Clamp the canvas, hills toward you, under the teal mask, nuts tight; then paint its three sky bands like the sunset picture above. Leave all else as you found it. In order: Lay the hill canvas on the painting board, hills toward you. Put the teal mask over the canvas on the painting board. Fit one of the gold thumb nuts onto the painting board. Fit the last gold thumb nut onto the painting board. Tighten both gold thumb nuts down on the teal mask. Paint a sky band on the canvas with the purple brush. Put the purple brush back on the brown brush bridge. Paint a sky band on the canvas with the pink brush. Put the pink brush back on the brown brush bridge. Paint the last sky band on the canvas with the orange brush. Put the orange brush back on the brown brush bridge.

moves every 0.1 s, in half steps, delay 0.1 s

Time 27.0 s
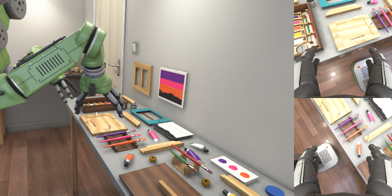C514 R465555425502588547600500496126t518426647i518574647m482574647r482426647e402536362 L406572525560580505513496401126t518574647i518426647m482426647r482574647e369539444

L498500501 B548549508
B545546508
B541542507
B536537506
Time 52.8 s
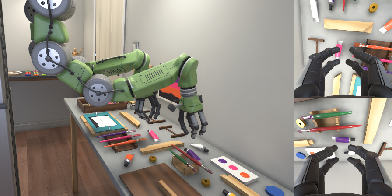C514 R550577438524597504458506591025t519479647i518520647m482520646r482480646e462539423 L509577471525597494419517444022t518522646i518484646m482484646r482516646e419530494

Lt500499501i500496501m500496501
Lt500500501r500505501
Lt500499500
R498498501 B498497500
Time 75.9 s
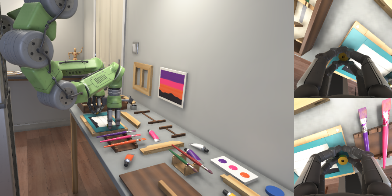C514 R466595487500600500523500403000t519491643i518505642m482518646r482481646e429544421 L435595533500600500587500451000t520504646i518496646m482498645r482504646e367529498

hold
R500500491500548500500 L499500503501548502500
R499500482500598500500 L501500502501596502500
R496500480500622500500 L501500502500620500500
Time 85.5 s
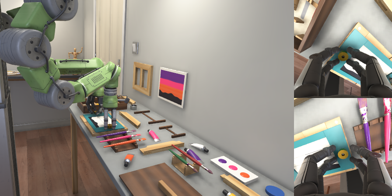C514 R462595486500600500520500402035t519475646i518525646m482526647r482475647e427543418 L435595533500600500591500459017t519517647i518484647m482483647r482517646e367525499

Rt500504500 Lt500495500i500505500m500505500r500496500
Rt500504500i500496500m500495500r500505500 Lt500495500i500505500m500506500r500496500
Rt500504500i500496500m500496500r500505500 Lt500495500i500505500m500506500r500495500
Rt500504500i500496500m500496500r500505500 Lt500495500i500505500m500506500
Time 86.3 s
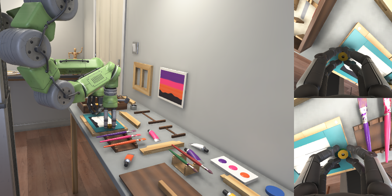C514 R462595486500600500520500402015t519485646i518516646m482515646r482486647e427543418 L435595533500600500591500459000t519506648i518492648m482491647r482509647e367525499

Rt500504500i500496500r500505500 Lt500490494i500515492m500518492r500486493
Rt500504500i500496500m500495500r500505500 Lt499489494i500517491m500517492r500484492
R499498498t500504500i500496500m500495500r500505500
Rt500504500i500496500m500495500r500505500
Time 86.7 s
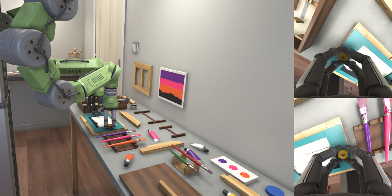C514 R462595486500600500520500402006t519490646i518512646m482510647r482492647e427543418 L435595533500600500591500459000t519505646i518493646m482496645r482508646e367525499

Rt500504500i500496500m500495500
Rt500505500i500496500
Ri500495500
Rt500502499i500497499m500495498r500505498
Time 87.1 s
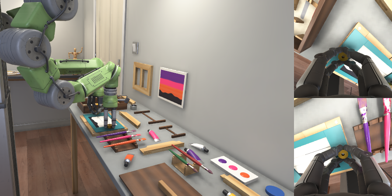C514 R462595486500600500520500402000t519494647i518509647m482507648r482493648e427543418 L435595533500600500591500459000t519505646i518493646m482496645r482508646e367525499

Rt500507497i500490496m500488495r500512495
Rt500511494i500485492m500482491r500518491
R499500498500508500500t500512494i500483491m500481490r500520490 L499498498500508500500
R499500498500548500500 L499498498500548500500
R499500498500592500500t499506497i500489495m500485493r500516492 L499498498502592499500
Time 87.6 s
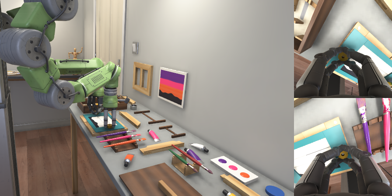C514 R462595486500600500514500401000t520499645i518504645m482502645r482496647e427543418 L435595533500600500589500454000t519505646i518493646m482496645r482508646e367525499

R500498500501616497500t499504498i500491496m500490495r500512494 L500498500502616499500
R500498500501622497500t499505497i500490495m500488494r500513493 L500498500500622500500t500490495
R500498500500624500500t499507497i500488494m500487493r500515492 L499498498500624500500
R500498500500624500500t499508496i500487493m500485492r500516491 L499498498500624500500
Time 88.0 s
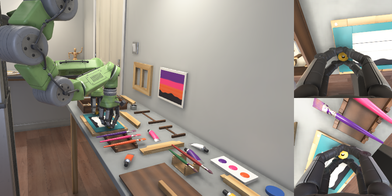C514 R462595486500600500438500421000t520498645i518504645m482502646r482497646e427541418 L435595533500600500528500404000t519505646i518493646m482496645r482508646e367528499

R500498500500622500500 L499498498500624500500
R499498498502622499500 L499498498500624500500
R499498498502622499500 L499498498500624500500
R499500498500622500500 L497498499500622500500
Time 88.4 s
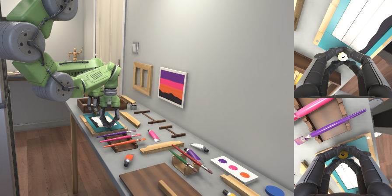C514 R462595486500600500400500497000t520498645i518504645m482502646r482497646e427537417 L436595533500600500444500417000t519505646i518493646m482496645r482508646e367531499

R499498498500622500500 L497498499500622500500
R499498498500624500500 L497498499500624500500
R499500498500622500500 L497496499500624500500
R499498498500624500500 L497498499500622500500
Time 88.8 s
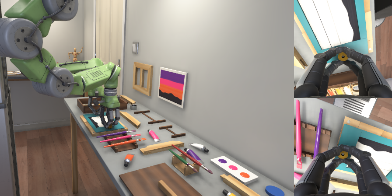C514 R462595486500600500434500575000t520498645i518504645m482502646r482497646e427533417 L436595533500600500400500491000t519505646i518493646m482496645r482507646e367534499

R499498498500622500500 L497498499500622500500
R499500498500622500500e500490500 L497498499500624500500
R499500498500622500500 L497498499501624502500
R499498498500624500500 L498496501501622502500
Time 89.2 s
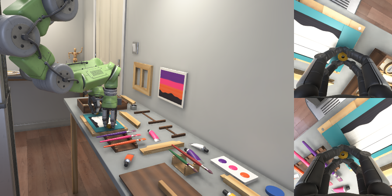C514 R462595486500600500514500599000t520498645i518504645m482502646r482497646e427530418 L436595533500600500429500570000t519504646i518493646m482496646r482507646e367537499

R499498498500624500500 L498496501500622500500
R497498499501622497500 L498498501500622500500
R497498499501622497500 L498498501500624500500
R497500499500622500500 L498496501500624500500
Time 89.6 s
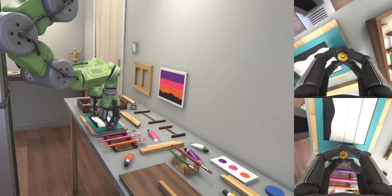C514 R462595486500600500585500553000t520498645i518504645m482503646r482497646e427527418 L436595533500600500508500600000t519504646i518493646m482496646r482507646e367540499

R497498499500624500500 L498496501500624500500
R497498499500624500500e500488500 L498498501500622500500e512570505
R497500499502622499500 L498496501500622500500
R498500501502622499500 L498496501500632500500t499492496i500514493m500512494r500487494
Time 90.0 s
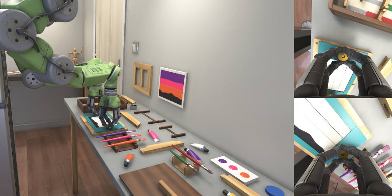C514 R462595486500600500595500468000t520498645i518504645m482503646r482497646e427523418 L435595533500600500579500562000t519504646i518493646m482496646r482507646e368546499

R498498501500622500500 L498498501500630500500t499491495i500516492m500514493r500486493
R500498500500614500500 L500498500500614500500t499490495i500517492r500485493
R500500500500574500500 L500496500500574500500
R498498501500530500500 L498496501500530500500
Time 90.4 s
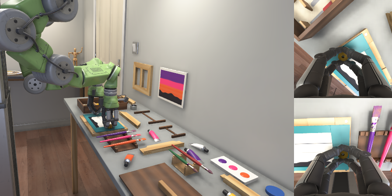C514 R462595486500600500542500409000t520498645i518504645m482503646r482497646e427523418 L435595533500600500598500479000t519504646i518493646m482496646r482508646e369553500

L500498500t500492496i500514493m500512494r500487494
Lt500493497i500512494m500511495r500489495
Ri500487494 Li500513494r500488495
R500498500499494498500t499503498i500493496m500492495r500509495e499508498 L498498501499492498500t499497498i500508496m500506497r500493497
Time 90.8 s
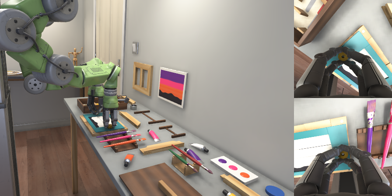C514 R462595486500600500537500407000t520498645i518504645m482503646r482497646e427523418 L435595533499600500596501473000t519505646i518493646m482496646r482508646e369553500

R500498500500486500500t499493501i500504500m500504499r500496499e499514498 L500498500499486498500t499505499i500498498m500496499r500502499
R500498500500472500500t499486502i500512502m500513501r500488501e499522498 L500498500500472500500t500511500i500491500m500488500r500508500
R500498500500454500500t499485502i500513502m500515502r500487501e499524498 L500498500500454500500t500510501i500490501m500488501r500508501
R500500500500426500500t499489501i500512502m500514502r500487501 L497498499500424500500t500508501i500491501m500488501r500507501
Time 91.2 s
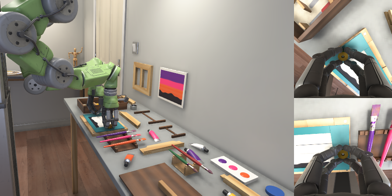C514 R462595486500600500549500413006t519489646i518510646m482509646r482490646e427526418 L436595533500600500599500488007t519512646i518489646m482490645r482512646e369553500

R497500499500398500500t499497500i500505501m500509501r500494500 L497498499500400500500t500503501i500496501m500494501
R497500499500384500500i500501500m500502500r500499500 L497500499500386500500t500501500i500499500m500499500
R499500498500382500500i500499500m500498500 L499500498500382500500
R499500498500382500500t500501500 L499500498500382500500t500499500
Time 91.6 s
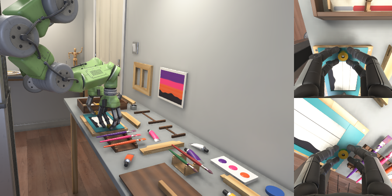C514 R462595486500600500595500467019t518483647i518518647m482519647r482482647e427530418 L435595533500600500583500556018t519517647i518483647m482482646r482517647e369551500

R499498498500382500500 L499500498500384500500
R499498498500382500500e500520500 L500498500500384500500
R499500498500382500500 L500498500500382500500
R500500500500382500500 L500498500500382500500
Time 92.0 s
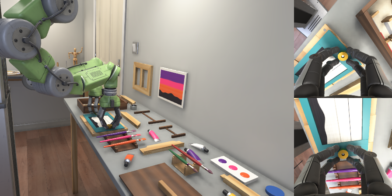C514 R462595486500600500587500549017t518484647i518517647m482517647r482483647e427533417 L436595533500600500515500599017t519516647i518483647m482483646r482517647e368548499

R500500500500380500500 L499500498500382500500
R499498498500380500500e501506502 L499500498500382500500e497490499
R499498498500382500500 L499500498500382500500
R499500498500382500500 L499498498500382500500
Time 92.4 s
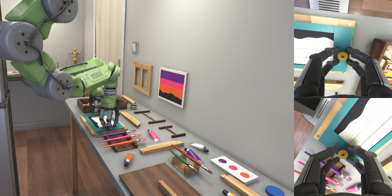C514 R462595486500600500521500598017t518484647i518517647m482517647r482483647e427536417 L435595533500600500436500577017t519516647i518483647m482483646r482517647e368545499

R500500500500382500500 L499498498500382500500
R499500498498382501500 L499500498500384500500
R500498500499382498500 L498500501500384500500
R498500501500380500500e500506500 L498498501500382500500e499490498
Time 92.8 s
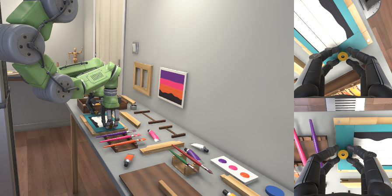C514 R462595486500600500441500581017t518484647i518517647m482517647r482483647e427538418 L436595533500600500400500504017t519516647i518483647m482483646r482517647e367541499

R498500501500380500500 L499498498502382499500
R499500498500382500500 L499498498502382499500
R499498498500382500500 L499500498500382500500
R499498498500382500500 L500500500500382500500
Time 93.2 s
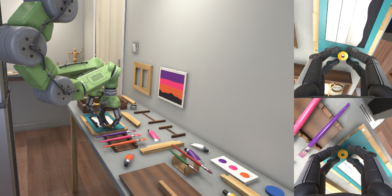C514 R462595486500600500400500509017t518484647i518517647m482517647r482483647e427540418 L435595533500600500431500428017t519516647i518483647m482483646r482517647e367538499

R500498500500382500500 L500498500500382500500
R499500498500380500500e501506502 L499498498500382500500e499496498
R499500498500382500500 L499498498500384500500
R499500498500382500500e500502500 L500500500502384499500e499498498
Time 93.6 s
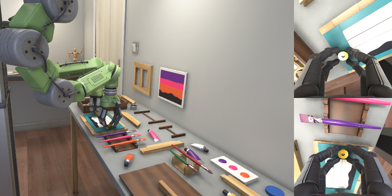C514 R462595486500600500427500431017t518484647i518517647m482517647r482483647e427542418 L435595533500600500508500400017t519516647i518483647m482483646r482517647e367535499

R500498500500382500500 L499500498502382499500
R499500498500380500500 L499498498500382500500
R499500498500388500500 L499498498500390500500
R500498500500428500500 L500498500500428500500
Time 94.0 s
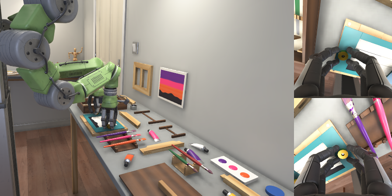C514 R462595486500600500503500400017t518484647i518517647m482517647r482483647e427544418 L435595533500600500579500438017t519516647i518483647m482483646r482517647e367533499

R500498500500472500500
hold
hold
Rt500503500i500496500m500496500r500503500 Lt500497500i500503500m500502500r500497500
Rt500505500i500494500m500494500r500505500 Lt500495500i500505500m500504500r500495500
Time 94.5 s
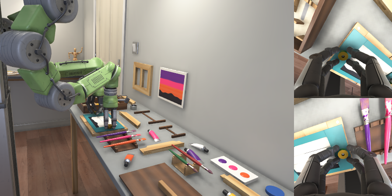C514 R462595486500600500524500403017t518484647i518517647m482517647r482483647e428545419 L436595533500600500590500457016t519516647i518483647m482483646r482517647e367532499

Rt500505500i500494500r500505500 Lt500495500m500504500r500495500
Rt500505500i500494500m500494500r500505500 Lt500495500i500505500m500505500r500495500
Rt500505500i500494500m500494500r500505500 Lt500495500i500505500m500505500r500495500
Rt500505500i500494500m500494500r500506500 Lt500495500i500505500m500505500r500495500
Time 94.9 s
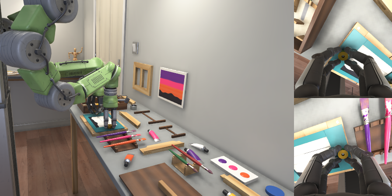C514 R462595486500600500524500403004t518490647i518510647m482510647r482489647e428545419 L436595533500600500590500457005t519510647i518489647m482488646r482511647e367532499

Rt500505500m500498500r500506500 Lt500499500i500505500m500505500r500499500
Rt500502499i500496498m500495498r500504498 L497500499t500498499i500502499m500502499r500497499
Rt500506496i500490494m500489494r500509495 Lt500494497i500508496m500507496r500491496
R499500498t500510494i500484491m500483491r500514492 Lt500489495i500513493m500513493r500485493
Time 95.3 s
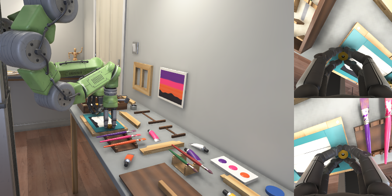C514 R462595486500600500524500403000t518493647i518507647m482508647r482493647e428545419 L435595533500600500590500457000t519508647i518492647m482491647r482510647e367532499

R499500498500508500500i500487493m500485492r500512494 L499500498500506500500t500488494i500516492m500515492r500482491
R497498499502548499500t500509496i500487494m500486493r500512494 L499498498500546500500m500514494e500516500
R498498501502592499500t500507497i500490495m500489495r500509496 L500498500500588500500t499492496i500513494m500510496r500488495
R500498500500618500500 L502498499500612500500t499492496m500511495r500488494
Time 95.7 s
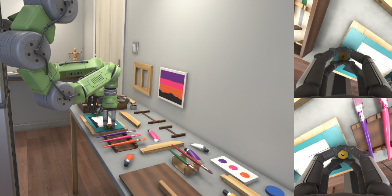C514 R462595486500600500502500400000t518493646i518505646m482506646r482494645e427545418 L435595533500600500579500439000t519505645i518493646m482494644r482506645e367533499

R499498498500624500500t500508496i500488494m500487494r500511495 L501498497500616500500t499491495i500515492m500512494r500486493
R497498499500624500500t500509496i500486493m500485493r500512494 L499498498500616500500t499491496i500515493
R498498501500622500500t500511495i500485492m500484492r500514493 L499498498500616500500
R499498498500622500500 L499498498500616500500
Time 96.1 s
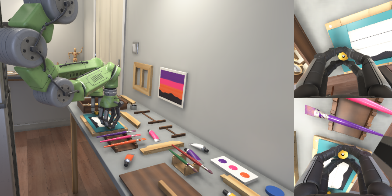C514 R462595486500600500425500434000t519493646i518505646m482506646r482494645e427541418 L435595534500600501509501400000t519504645i518493646m482494645r482506645e367536499

R499498498502624499500 L499500498500618500500
R500498500500624500500 L499500498500618500500
R499498498500622500500 L497498499498616501500
R499498498500622500500 L497498499498616501500
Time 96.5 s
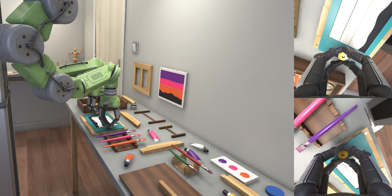C514 R462595486500600500401500516000t519494646i518505646m482506646r482494645e427538418 L436595533500600501432501426000t519504646i518493646m482494645r482506645e367539499

R499498498500624500500 L497500499500616500500m500513494
R499498498500624500500 L497500499500618500500
R499498498499622498500 L497498499500616500500
R497500499500622500500 L497498499500616500500
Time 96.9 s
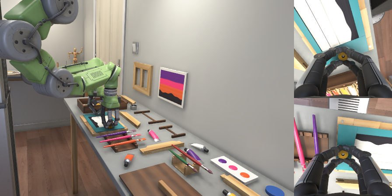C514 R462595486500600500449500586000t519494646i518505646m482506646r482494645e427534417 L436595533500600500400500500000t519504646i518493646m482494645r482506645e367542499

R499500498500624500500 L497500499500616500500
R499498498500624500500 L497500499500616500500
R497498499500622500500 L498498501500616500500
R497498499502622499500 L498498501500618500500
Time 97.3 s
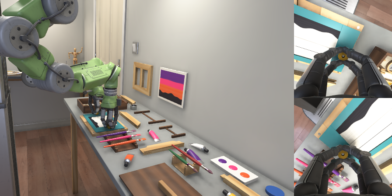C514 R462595486500600500533500594000t519494646i518505646m482506646r482494645e427530418 L436595533500600500433500574000t519504646i518493646m482494645r482506645e368544499

R497498499502622499500 L498500501500618500500
R497498499500624500500 L498500501502616499500
R497498499500624500500 L498498501502616499500
R497500499500624500500e499490498 L498498501500616500500e506530503
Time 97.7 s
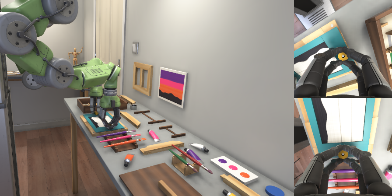C514 R462595486500600500594500535000t519494646i518505646m482506646r482494645e427526418 L436595533500600500509500600000t519504645i518493646m482494645r482506645e368547499

R497500499500622500500 L498500501500616500500
R497498499500622500500 L498500501500616500500
R497498499500624500500 L498498501500618500500
R497498499500624500500 L498498501500618500500
